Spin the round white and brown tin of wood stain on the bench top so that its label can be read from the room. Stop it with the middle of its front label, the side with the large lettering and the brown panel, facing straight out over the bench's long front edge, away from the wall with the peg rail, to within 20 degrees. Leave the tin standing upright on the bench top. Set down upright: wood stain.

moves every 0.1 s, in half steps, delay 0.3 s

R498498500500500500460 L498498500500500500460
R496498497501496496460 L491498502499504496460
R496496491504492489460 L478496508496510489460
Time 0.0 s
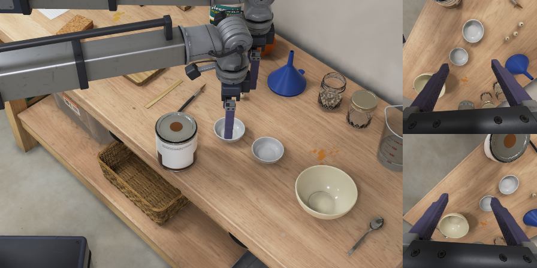C550 R519764475500600500501500600080e495701469 L535764513500600500501500600080e510701513

R490494486508486481500 L463494515491518482500
R487492483509482475460 L452492520488524477460
R487488483509478473460 L443488520486528475460
R486486485509476473460 L440486517487530473460
R484484487509478473460 L438482515487528473460
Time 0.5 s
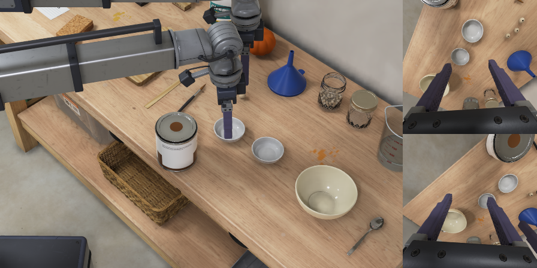C550 R518764473509600504494497600061e490701466 L530764516508600496510504599065e502701517

R482480488509478471461 L437480513487528473460
R479476490509478471500 L433476512489528473467
R477474492509478471500 L429474509489528473500
R475470493511478474500 L427470509487528473500
R472468495511476474500 L425468509487528473500
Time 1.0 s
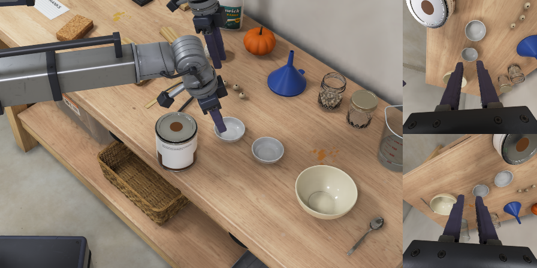C550 R515760470531594515473493596016e473701456 L515760520528594479536510593020e475701529

R468466496509476473500 L419466507487528473500
R466464498509478473500 L415464507489528473500
R462460497509478471500 L411462506487530473500
R460458499511478474500 L409460506486528475500
R462462499509480475500 L416464505488526477500
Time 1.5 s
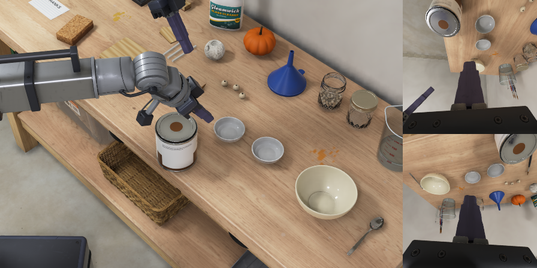C550 R507753469547582531452494588000e455701446 L495752522542582461560508579000e448701539

R465468500508484479500 L426468505491522480500
R478478498505488487500 L451478503494514487500
R490490498
L498498500500502500500
L502500498
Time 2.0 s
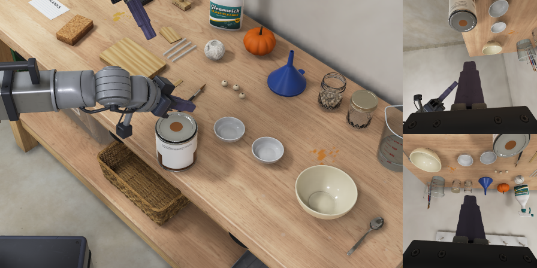C550 R498744468557568546437500578000e439701438 L474744524547568443577500564000e424701548

R500498500
hold
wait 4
R498504500 L498504498
R498512498e498516500 L498512498e500516500
R500524498e498526500 L500524500e500526500
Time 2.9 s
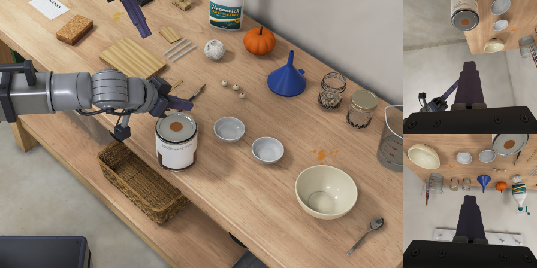C550 R497743468557567547436500577000e437701437 L473743524546567442578500563000e421701549

R500534500e500536500 L500534500e502536502
R500546500e502542502 L500546500e502542500
R500554500e502546502 L500554500e502546498
R500558500e504548503 L500558500e505548497
R500554500e502546502 L500556498e502546498
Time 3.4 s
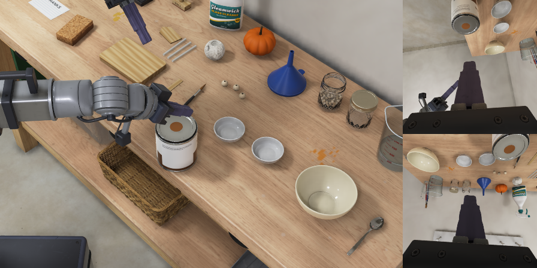C550 R497749468557567547436500577000e437706437 L473749523546567442578500563000e421706549

R500550498503500496500e500546500 L500550498e500546500
R500552498e500546500 L500552500e500546500
R498552500e500546500 L500552500496500497500e500546500
R498552500e500546502 L500550500e500546500
R500550500e500546500 L498550500e500546500
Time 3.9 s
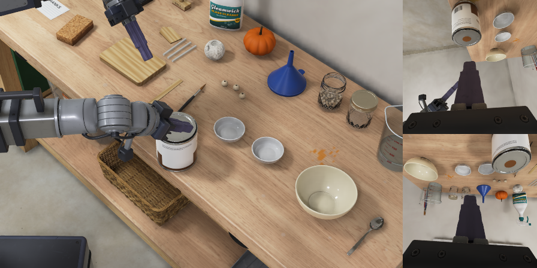C550 R498762468556568547436500577000e438718437 L473762523546568443578500563000e422718548

R500550498e502546500 L498550500e500546500
R500554500e502546500 L500552500e500546498
R500554500e502546502 L500552500e502546498
R500550500e500546500 L500550500e500546500
R500552498e500546500 L500552500e500546500
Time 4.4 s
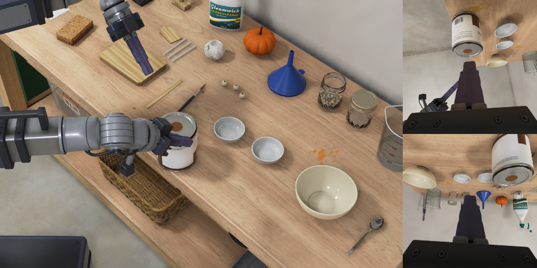C550 R497775468556568547436500577000e437731437 L473775523546568443578500563000e421731548

R500552498e500546500 L500552498e502546498
R500550500e500546500 L500550498e500546498
R498550500e500546500 L500550500e500546500
R498552500e500546502 L500552500e500546500
R500552500e502546500 L498550500e500546500
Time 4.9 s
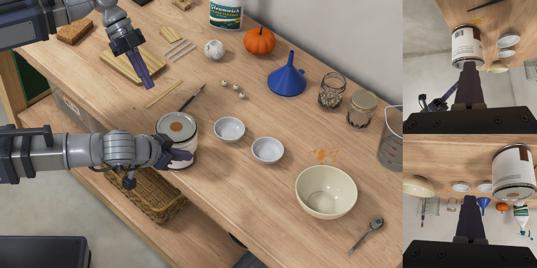C550 R498787468556568547436500577000e438743437 L473787523546568443578500563000e422743548

R500546500e500546500 L498546500e498546502
R500536500e494544497 L500536500e497544504
R500524498e496530497 L500524498e500530502
R500510498
hold
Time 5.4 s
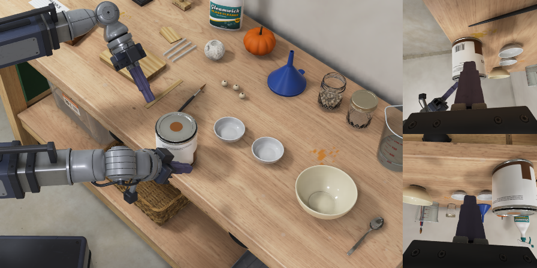C550 R497799468557568547436500577000e437756437 L473799523546568443578500563000e421756549

hold
L500498500
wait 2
R507504520498496502500 L508504487502498502500
R512508543497490504500 L519508475504496503500
R510512565495484505500 L532512461507494505500
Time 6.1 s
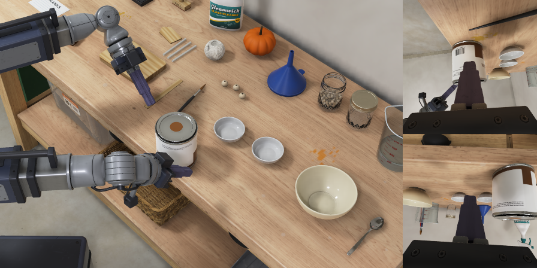C550 R497801468557567547436500577000e437759437 L473802523546567442578500563000e421759549

R503514570495480507500 L535514454507494505500
R495512562495484505500 L533510455505494505500
R490506545497490504500 L525506466504496503500
R486502530498494502500 L519502477
R488500518 L511500484
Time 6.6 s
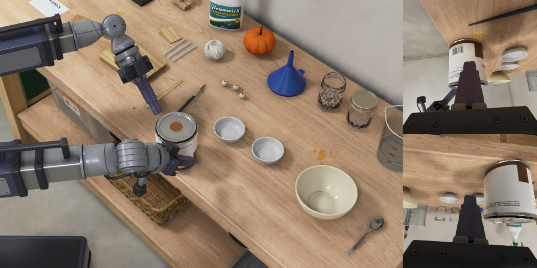C550 R499804480550571550429500570000e443759444 L478804516546571447576500565000e426759541

L508498487500500500500
L506496487
hold
hold
R490500508502504502500 L508494491
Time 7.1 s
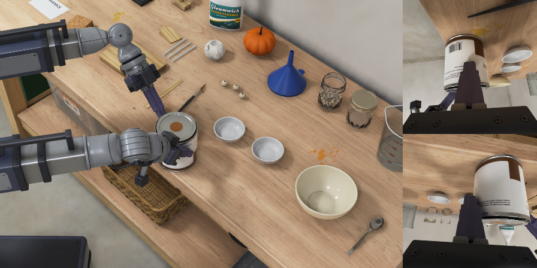C550 R498805486547572550426501567000e444760449 L482806512546573450574499567000e429760537

R486500508502514502500 L511494494496500499500
R483500505502524502500 L516494499496492499500
R479500502501532504500 L522494504498484498500
R477500504501536504500 L523494506498482498500
R475500505502538502500 L526494505498484498500
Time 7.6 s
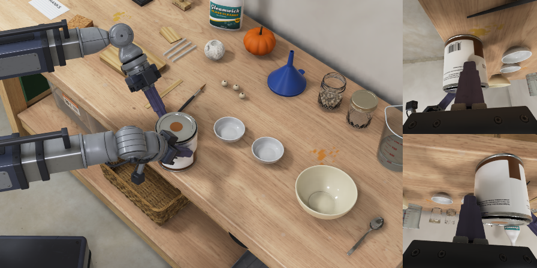C550 R497805485551572546432502573000e442760450 L483806512546573450574500567000e430760537

R475500505504538503500 L526494503496488499500
R476500508504536503500 L526494501496492499500
R478500510504536503500 L527494499496494497500
R477500512502538500500 L525494497
R475500514502538500500 L525494495
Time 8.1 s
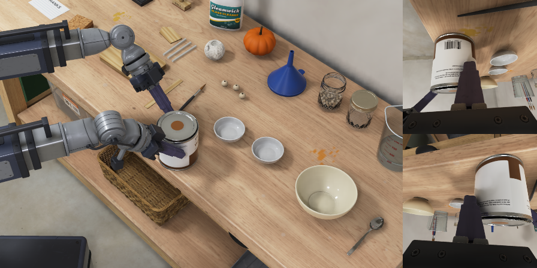C550 R493805484563573526461501592000e431759459 L488806515552574457564500577000e431759536

R476500520502538502500 L530494493496504499500
R475500524504536503500 L532494490496514499500
R476500528504534501500 L535494488496524499500
R478498531504528501500 L534494484496534499500
R484498532502522500500 L530494483498538500500
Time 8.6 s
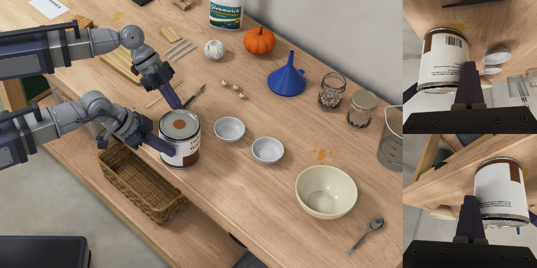C550 R487805486569573502495502600000e423760471 L495806517553574458563499577000e436760537

R491498527502512500500 L519494483498534500500
R496498522502506500500 L511494486498526502500
L502494488498516502500
R502498509
L493494493498504500500
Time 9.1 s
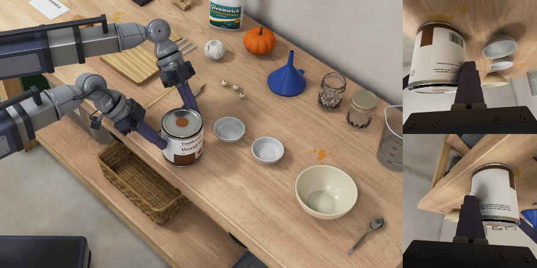C550 R482805492567573488516501599000e420760483 L503806515540574446581499559000e453760542

hold
hold
R496498497 L498494502
R492498490 L504494509498498502500
R496496477502494498500 L500496520498484502500
R506498469502488498500 L490496531498470500500
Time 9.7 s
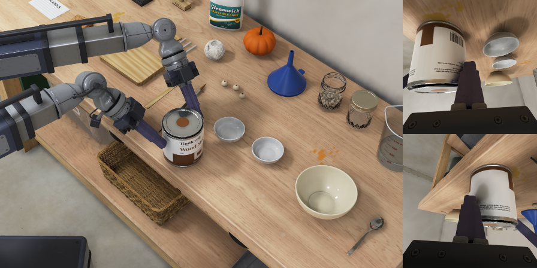C550 R482805492567573488517501599000e420760485 L504806514538574444583499555000e456760543

R520498467502478500500 L474496530498464500500
R531498475500472500500 L463498526500464500500
R540496481500466500500 L460498517500472500500
R539498487500462498500 L461498511500482498500
R538498491500460498500 L466498506500490498500
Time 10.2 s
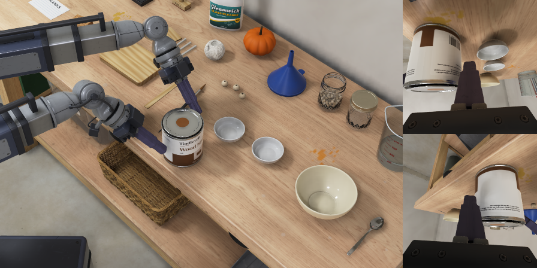C550 R483805487568573495508500600000e419760477 L503805519547573450573500568000e449760544

R533498496500460498500 L469500502500498500500
R531498500500460498500 L474500499500504500500
R528498501500460500500 L476498498500506500500
R528498505500460500500 L476498496500508500500
R527498507500458500500 L475498491500510500500
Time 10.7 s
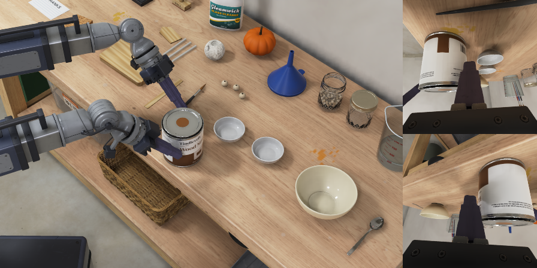C550 R492805484566573517476500597000e428759464 L493805522554573458562500579000e436759541

R525498509500458500500 L477498490500514500500
R522498512500460500500 L480498486500518500500
R517496519500462498500 L488498479500516500500
R509496526500464498500 L495498473500512500500
R500498524500476500500 L503498474
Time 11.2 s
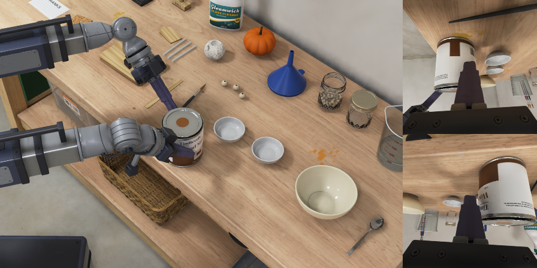C550 R499805485556573539443499582000e440760454 L487805521551573453568500573000e432760542

R492500519 L508498479500504500500
R490498512 L506498489
L506498491
hold
L504496491498500500500
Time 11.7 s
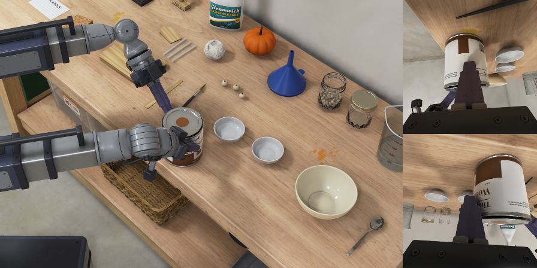C550 R502805490546572551425500567000e449760452 L486805516546573449574500567000e433760540

L504494491
R491498506500502502500 L506494491
R487498506500508502500 L507494493
R483498503502516502500 L511494496498496500500
R478500500502526502500 L513496498498488500500
R476500500502532502500 L514496499498484500500
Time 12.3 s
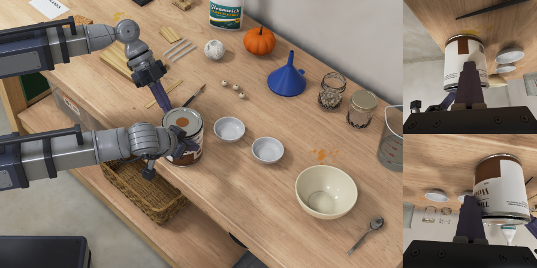C550 R502805490547572550426501568000e448759453 L486805516546573449575500567000e434759540

R472500499502534502500 L514494499498484498500
R473500501502534502500 L516494499498488498500
R473500503502534500500 L519494497498490498500
R473500505502534500500 L519494497498492500500
R474500507502534500500 L517494495496492499500
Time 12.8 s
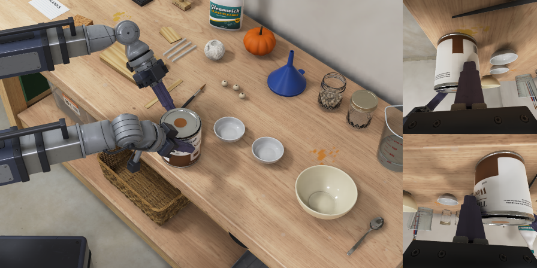C550 R498805489558573537445501583000e439759458 L488806517550574454568500573000e433759539

R474498507502534500500 L520494493
R474498509504534501500 L520494491498498500500
R473498511504534503500 L520494490498502500500
R473498515504534501500 L523494486498506500500
R472498517502534500500 L523494484496514499500
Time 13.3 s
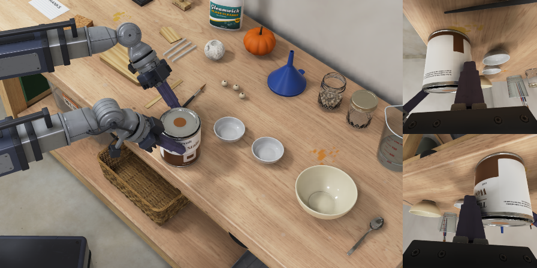C550 R493805488567573517474502597000e429760467 L492806518553573458563499578000e435760538

R472498521502532500500 L524494480496524499500
R475498524502526498500 L524494478496532499500
R479498525504518499500 L521496475496538499500
R486498522504512499500 L514496478498534500500
R492498519502506498500 L508496481498528500500
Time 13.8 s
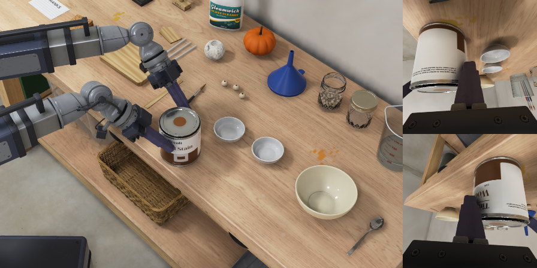C550 R486805489568573495506501600000e423759479 L499806517550574454569499573000e443759539

R499496516 L501494484498520502500
L498494487
hold
hold
hold
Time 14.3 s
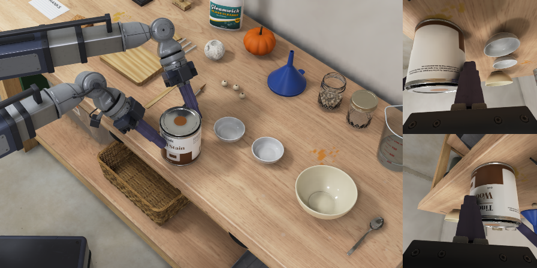C550 R482806493567573488517501599000e420760485 L503806514537574443584499554000e456760543

R496496497 L500496502498500502500
R490494486503498496540 L508494514496496499540
R485490463501496494540 L514488535494486497540
R484484442500494490540 L514484557493476495540
R503482431500492490540 L507482572491468494540
